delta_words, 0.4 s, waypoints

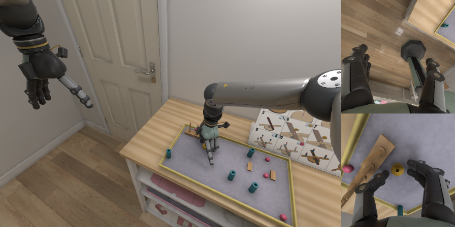R 166 583 466, 0 100 0, 31 0 -95, 41, tips 0 -30 145, 23 28 146, 0 28 146, -23 102 130. L -316 259 369, 0 100 0, 99 0 -11, 126, tips 0 76 145, 23 -74 147, 0 -74 147, -23 -74 147. Base. Camera 614, 0 64 77, 100 0 0

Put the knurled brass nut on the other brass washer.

R down 3 tipaway 0t500500500i500500500m500500500r500501499 L right 0 tipaway 0 B500500500
